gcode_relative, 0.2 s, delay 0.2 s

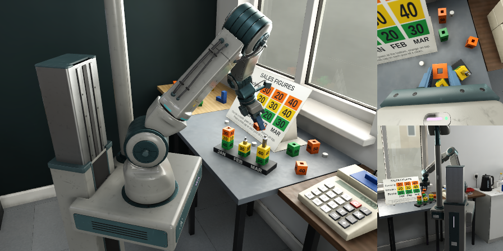R 350 446 912, 40 24 -89, 50 -87 -1, 35. Base. Camera 342 -651 1414, -22 87 -43, 97 25 0

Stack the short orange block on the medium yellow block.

G91 G1 X-12.7 Y-7.7 Z7.3 A-0.2 B0.0 C7.9 S0.8
